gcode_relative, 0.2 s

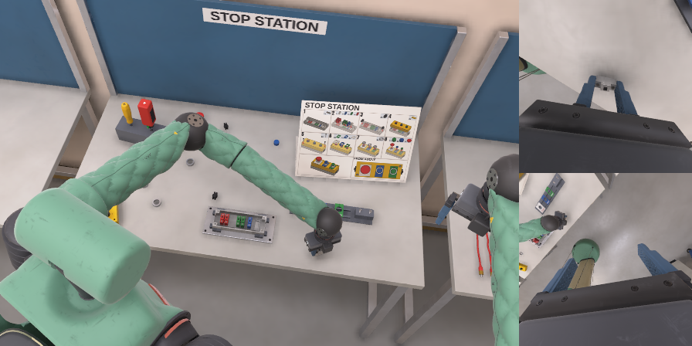R 604 -533 650, 0 0 -100, 0 -100 0, 110. L 668 -222 28, 0 0 -100, 83 -56 0, 35. Base. Camera 1 -429 1525, 45 31 -84, 59 -80 2

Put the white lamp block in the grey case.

T2 G91 G1 X-0.2 Y-0.2 Z3.2 A0.0 B0.0 C0.0 S24.7
